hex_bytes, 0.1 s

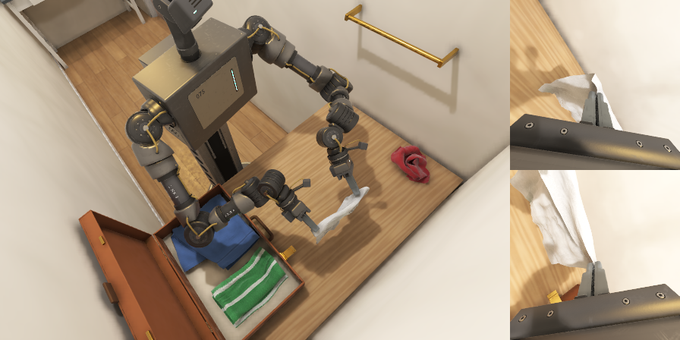R 71 906 275, 61 60 -51, 32 -79 -53, 2. L 225 904 398, 40 60 -69, -27 -65 -71, 2. Base. Camera 1927, -12 87 48, 99 14 0

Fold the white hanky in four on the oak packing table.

7E381089082E7F8807FDF8177FD88A8337D87F2FFF800800800
